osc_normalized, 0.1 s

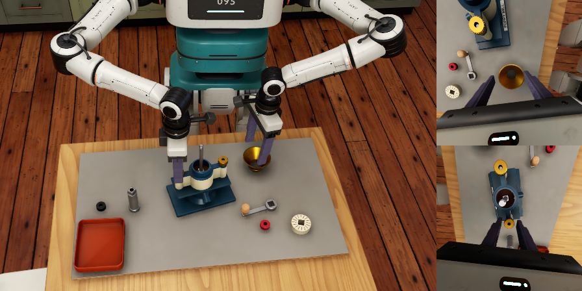R 464 -133 147, 0 0 -100, 100 2 0, 41. L 350 92 105, 4 -9 -100, -95 -31 -1, 82. Base. Camera 1342 -95 1254, -66 5 -75, 4 100 3

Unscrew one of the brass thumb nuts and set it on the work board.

[0.000, 0.000, 0.000, 0.000, 0.000, 0.000, 0.97, 0.049, -0.053, 0.048, -0.149, -0.044, 0.001, 0.17, 0.000, 0.000, 0.000]
